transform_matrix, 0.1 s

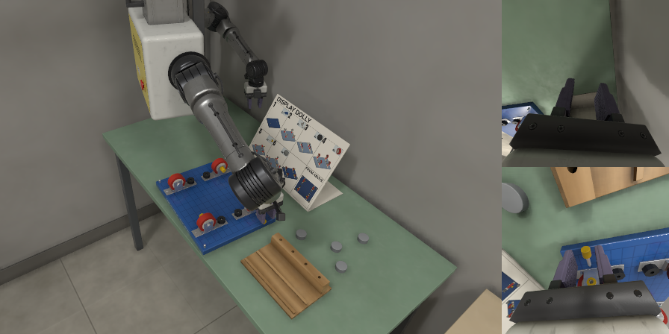R 230 -389 71, 0 0 -100, -98 -19 0, 32. L 420 210 149, 0 0 -100, 98 -17 0, 36. Base. Camera -208 -1216 1052, 31 71 -63, 93 -36 6
right matrix: 0.191 -0.982 0.000 0.230 -0.982 -0.191 -0.003 -0.389 0.003 0.000 -1.000 0.071; gripper: 0.032
left matrix: 0.174 0.985 -0.001 0.420 0.985 -0.174 -0.001 0.210 -0.001 0.000 -1.000 0.149; gripper: 0.036
base: 0.000 0.000 0.000

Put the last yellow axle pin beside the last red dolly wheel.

right matrix: 0.191 -0.982 -0.006 0.231 -0.982 -0.191 -0.001 -0.389 0.000 0.006 -1.000 0.054
left matrix: 0.174 0.985 -0.001 0.420 0.985 -0.174 0.000 0.210 0.000 0.000 -1.000 0.149
